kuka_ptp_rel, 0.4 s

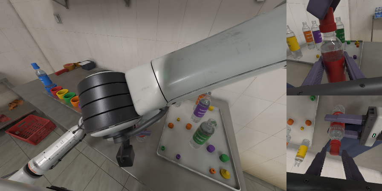R joints 124 -5 -97 113 -99 85 -64, 389 86 228, 65 4 -76, -6 100 0, 44. L joints -2 37 -12 118 -76 54 -65, 395 59 109, 25 -95 -17, -97 -25 0, 50. Torso joints 346. Base. Head 14 40. Camera 152 20 505, 74 18 -64, 24 -97 0

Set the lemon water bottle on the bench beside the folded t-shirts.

R: PTP_REL {A1 0.87, A2 3.81, A3 3.18, A4 -10.41, A5 9.45, A6 4.37, A7 -7.99}
L: PTP_REL {A1 0.31, A2 1.10, A3 -0.82, A4 0.08, A5 0.86, A6 -1.07, A7 -0.25}
L: GRIP(45.9)
